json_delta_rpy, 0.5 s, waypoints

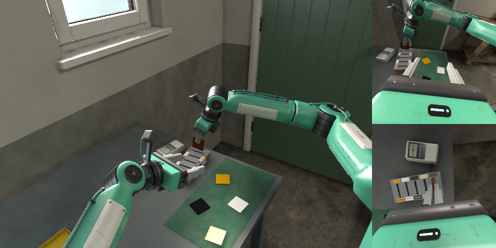R 662 -517 89, 38 -1 -93, -3 -100 0, 4. L 545 -230 223, -23 -90 -36, -97 25 0, 72. Camera 258 248 685, 44 -73 -52, -87 -48 -5

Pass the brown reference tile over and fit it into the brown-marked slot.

{"right": {"position": {"x": 1.9, "y": 0.2, "z": -10.7}, "rotation": {"roll": 0.0, "pitch": 0.6, "yaw": 0.0}, "grip": 0.00}, "left": {"position": {"x": 0.1, "y": 0.0, "z": -0.1}}}
